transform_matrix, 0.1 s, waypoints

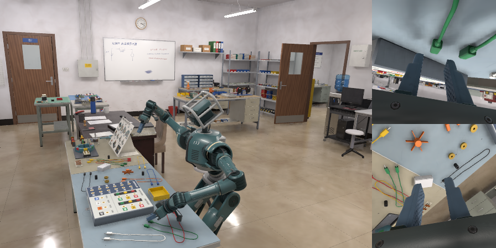R 387 -328 321, 43 1 -90, 49 84 24, 30. L 517 332 36, 51 -57 -64, 75 66 1, 30. Base. Camera 919 1572 846, -42 -88 -23, -91 42 2
right matrix: -0.755 0.493 0.432 0.387 0.549 0.836 0.006 -0.328 -0.358 0.242 -0.902 0.321; gripper: 0.030
left matrix: -0.420 0.749 0.513 0.517 0.482 0.663 -0.573 0.332 -0.769 0.006 -0.639 0.036; gripper: 0.030
base: 0.000 0.000 0.000

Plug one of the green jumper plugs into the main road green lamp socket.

right matrix: -0.757 0.492 0.430 0.387 0.547 0.837 0.004 -0.328 -0.358 0.238 -0.903 0.321
left matrix: -0.420 0.749 0.513 0.515 0.483 0.663 -0.572 0.331 -0.768 0.008 -0.640 0.029
base: -0.001 0.000 0.000
